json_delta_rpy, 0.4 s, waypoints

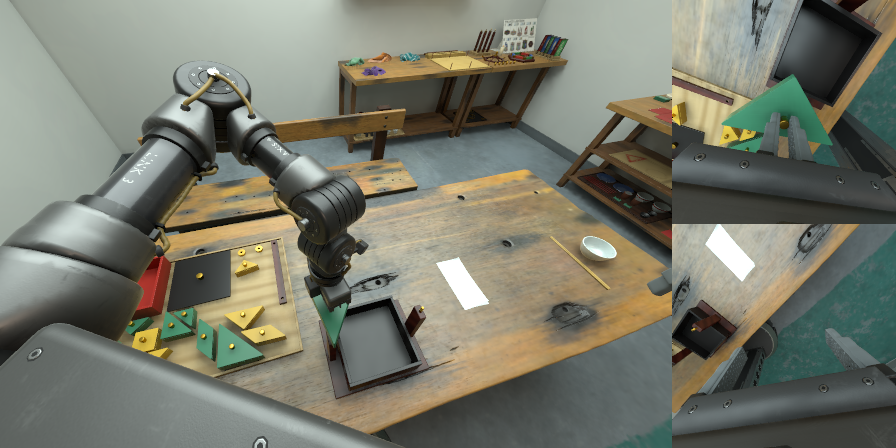R 433 -461 1209, 0 0 -100, 0 -100 0, 110. L 359 104 1017, 0 0 -100, -74 -67 0, 13. Base. Head 16 48. Camera 126 21 1548, 64 18 -74, 27 -96 0

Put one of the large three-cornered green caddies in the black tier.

{"right": {"position": {"x": 0.0, "y": 0.0, "z": -0.1}, "rotation": {"roll": 0.1, "pitch": 0.0, "yaw": 0.0}}, "left": {"position": {"x": -17.0, "y": -63.6, "z": -56.9}, "rotation": {"roll": -0.1, "pitch": 0.1, "yaw": -10.0}, "grip": 0.00}, "base": {"forward": 0.2, "left": 0.0, "turn_left": 0.0}}
